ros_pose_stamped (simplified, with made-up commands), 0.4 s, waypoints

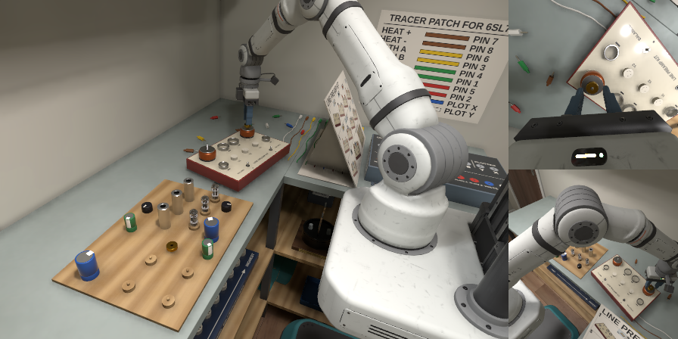R 560 -412 113, 0 0 -100, -55 83 0, 36. Base. Camera 174 556 537, 29 -80 -52, -93 -37 6
pose: {position: {x: 0.5599, y: -0.4123, z: 0.1129}, orientation: {x: 0.289, y: -0.957, z: -0.001, w: 0.001}}
gripper: {position: 0.0359}
base: {forward: 0.0000, left: 0.0000, turn_left: 0.000}

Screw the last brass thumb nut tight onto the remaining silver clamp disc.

pose: {position: {x: 0.5499, y: -0.3185, z: 0.1314}, orientation: {x: 0.504, y: -0.864, z: -0.004, w: 0.000}}
